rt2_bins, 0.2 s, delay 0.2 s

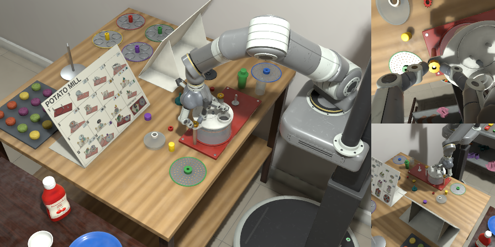R 478 167 141, 0 0 -100, -32 -95 0, 20, tips 0 -20 176, 30 126 156, 0 23 179, -30 128 154. Camera -149 1188 1373, 38 -58 -72, -84 -55 0

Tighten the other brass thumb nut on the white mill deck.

0 128 127 127 129 128 40 246 128 128 128 128 128 128 128 128 128 128 128 128
